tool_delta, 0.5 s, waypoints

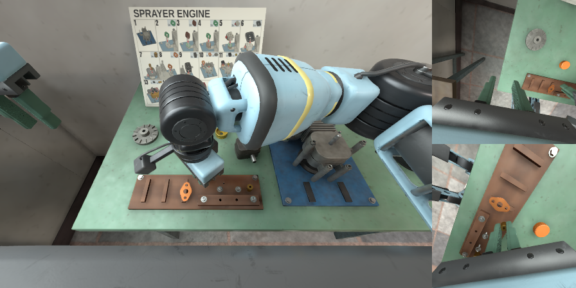R -39 355 159, 0 100 0, -66 0 75, 12. L -319 210 201, 0 100 0, 100 0 0, 36. Base. Head 0 54. Camera 397, 0 81 58, 100 0 0

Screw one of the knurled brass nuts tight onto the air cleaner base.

R385480446500500434488 L500500500 B500500500
